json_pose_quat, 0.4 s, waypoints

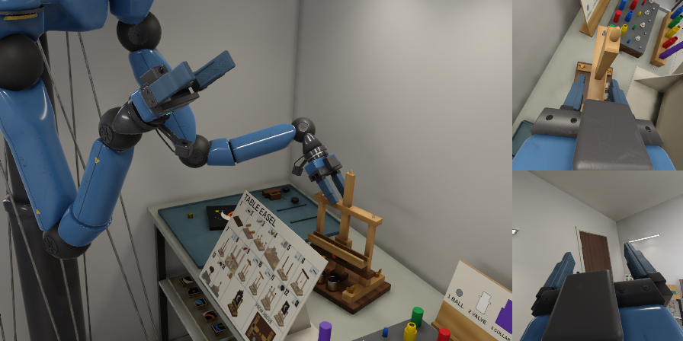R 528 -278 765, 80 -11 59, -14 -99 0, 94. L 613 379 278, 64 -30 -71, -43 -90 -1, 45. Base. Camera 892 -984 943, -34 85 -40, 92 38 3
{"right": {"position": [0.528, -0.278, 0.765], "rotation": [0.064, 0.452, -0.032, 0.889], "gripper": 0.094}, "left": {"position": [0.613, 0.379, 0.278], "rotation": [0.080, 0.902, -0.203, 0.372], "gripper": 0.045}, "base": [0.000, 0.000, 0.000]}

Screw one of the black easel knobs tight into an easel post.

{"right": {"position": [0.527, -0.278, 0.766]}, "left": {"position": [0.531, 0.509, 0.324], "rotation": [0.060, 0.941, -0.204, 0.265]}}
